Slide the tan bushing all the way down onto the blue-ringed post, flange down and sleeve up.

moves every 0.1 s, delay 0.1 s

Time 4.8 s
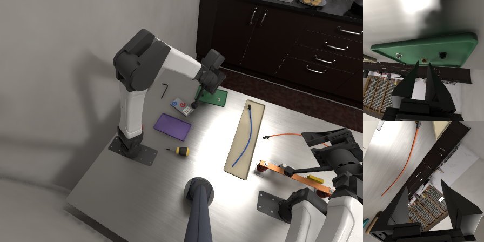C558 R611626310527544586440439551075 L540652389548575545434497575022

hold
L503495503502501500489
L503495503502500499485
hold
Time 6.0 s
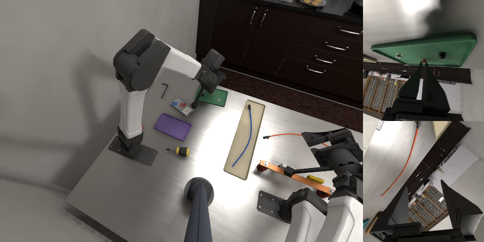C558 R611626310527544586440439551075 L540652389547575546433497574008

L450463487505489497500
L436471483506487496500
L428483479505485497500
L427490478505485498500
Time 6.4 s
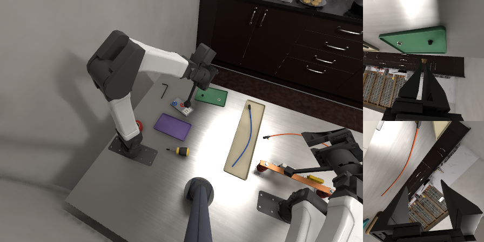C558 R611626310527544586440439551075 L530641386547572551429496571008

L429493478506487498500
L433495479507489498500
L441501480506492498500
L452507480504495498500
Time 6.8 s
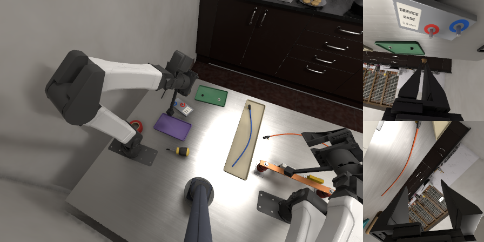C558 R611626310527544586440439551075 L507639377542569560421495561008

L463511484502497499500
L474512489501499500500
L485508493
L492505496
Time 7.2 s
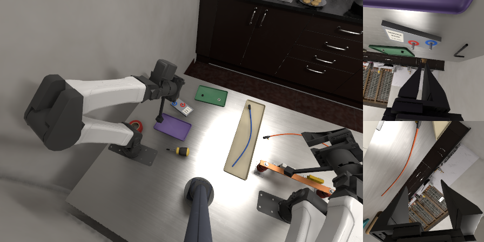C558 R611626310527544586440439551075 L495642373539567563418494556008

hold
hold
hold
L501504498497500501500
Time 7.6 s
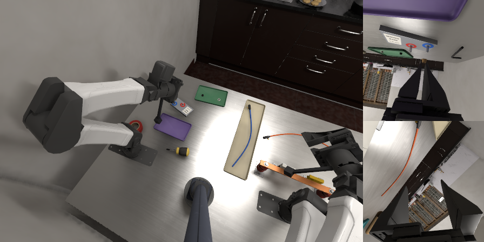C558 R611626310527544586440439551075 L494643373539567563418494556008

L501507498493499502500
L501509499492498503500
L501508499492498503500
L497502503496496503500
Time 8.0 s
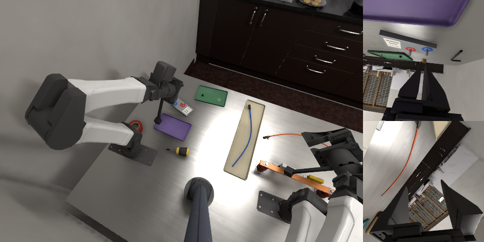C558 R611626310527544586440439551075 L494645372536571560418494556008

L494497506499494503500
L497497504499496501500
L502498501498499499500
L504499499
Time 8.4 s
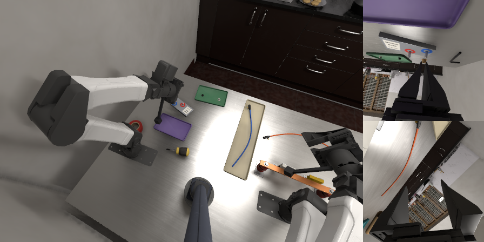C558 R611626310527544586440439551075 L493646372535572560417494556008

hold
hold
L499495507501493498500
L496493513503489498500
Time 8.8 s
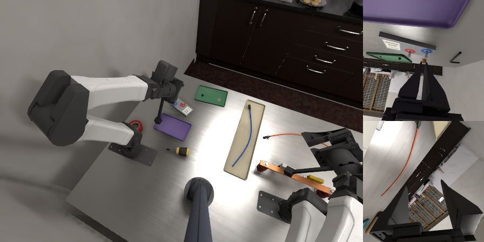C558 R611626310527544586440439551075 L494646372535572560417494556008

L497494510502493499500
L501496505501500500500
L503497503500504500500
L503497502
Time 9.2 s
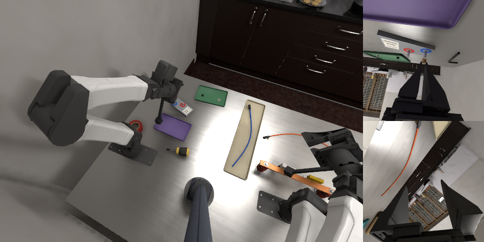C558 R611626310527544586440439551075 L493646373533572561415494553008

hold
hold
L500504500498502502500
L498510497496501503500
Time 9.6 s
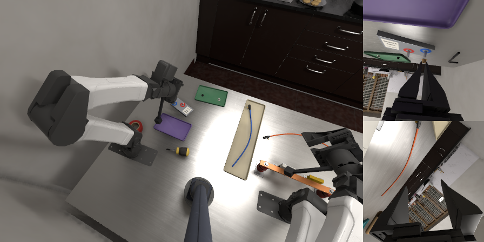C558 R611626310527544586440439551075 L493646373534572560416494554008

L497514496495501504500
L497515496495501504500
L497514496495501504500
L497514495495501504500
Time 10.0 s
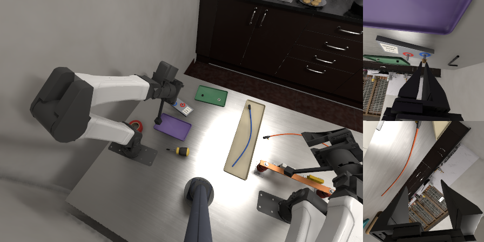C558 R611626310527544586440439551075 L493648372532574559416494554008

L497514495495501504500
L497514494495501504500
L497512495495501503500
hold
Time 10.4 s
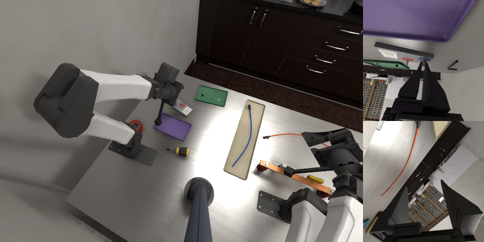C558 R611626310527544586440439551075 L492650371530577556417493555008

hold
L498507496497501502510
L499504497498501501518
hold
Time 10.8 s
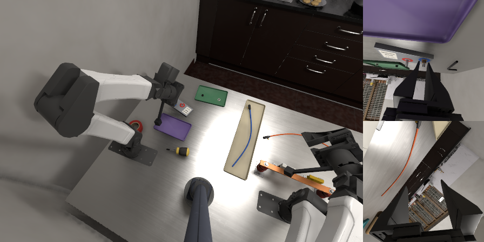C558 R611626310527544586440439551075 L492651371530578556416493555026

L500499497
L498490496
L497479495498501501519
L494466493498500501500
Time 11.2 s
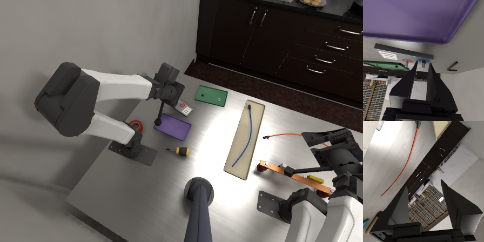C558 R611626310527544586440439551075 L492651371530578555417493555037

L495453493499500500530
L496442493500499499500
L495439490501499499500
L493444488500499499500
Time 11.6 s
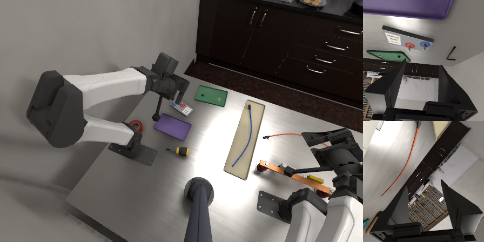C558 R611626310527544586440439551075 L492638371531576557416493555075

L491453488500498499500
L491469489499498500500
hold
L494493492
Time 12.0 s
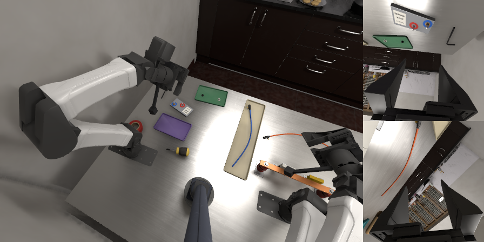C558 R611626310527544586440439551075 L491625370533574559416494554075

hold
hold
hold
hold
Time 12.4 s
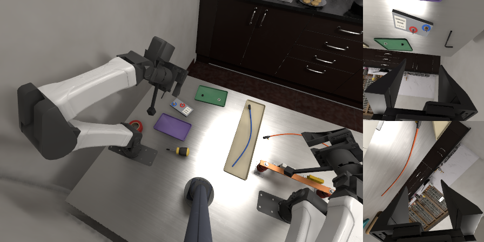C558 R611626310527544586440439551075 L490625368531576557416494554075

hold
hold
hold
hold
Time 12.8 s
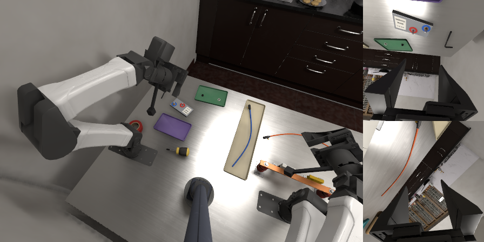C558 R611626310527544586440439551075 L489626368531576557416494554075

hold
hold
hold
hold
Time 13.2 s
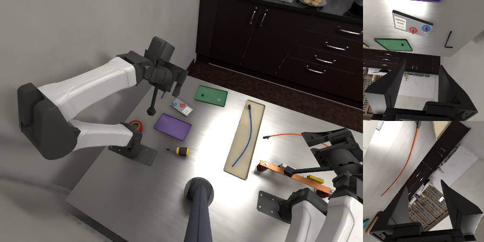C558 R611626310527544586440439551075 L489626368531576557416494554075

hold
hold
hold
hold
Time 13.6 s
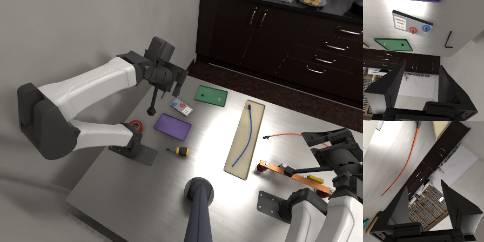C558 R611626310527544586440439551075 L489626368531576557416494554075

done
